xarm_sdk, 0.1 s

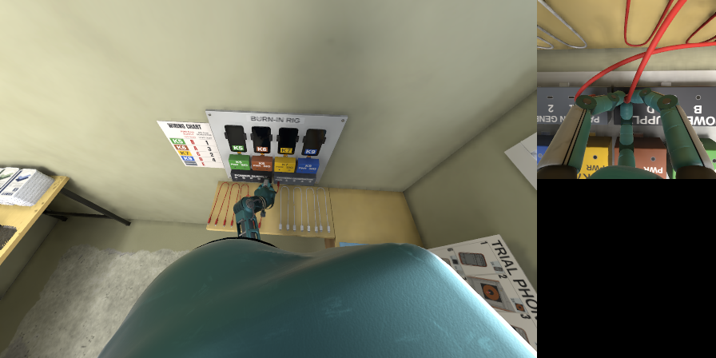R 487 -250 105, 73 -53 -44, 68 57 45, 5, tips 0 -10 151, 11 6 150, -7 4 148. Base. Head -30 57. Camera 86 -31 855, 47 -27 -84, -49 -87 0
arm.set_servo_cartesian([487.1, -249.9, 104.9, 133.9, 51.0, 91.0])
arm.set_gripper_position(27)
arm.move_thumb(0.0, -10.5, 151.1)
arm.move_index(11.2, 6.5, 150.2)
arm.move_middle(-7.4, 4.3, 147.8)
base.move(0.0, 0.0, 0.0)
head.move(-29.6, 57.3)

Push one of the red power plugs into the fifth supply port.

arm.set_servo_cartesian([491.4, -252.3, 104.9, 133.6, 51.0, 90.9])
arm.set_gripper_position(55)
arm.move_thumb(0.0, 10.6, 138.1)
arm.move_index(-14.0, -8.6, 132.2)
arm.move_middle(11.0, -6.4, 133.4)
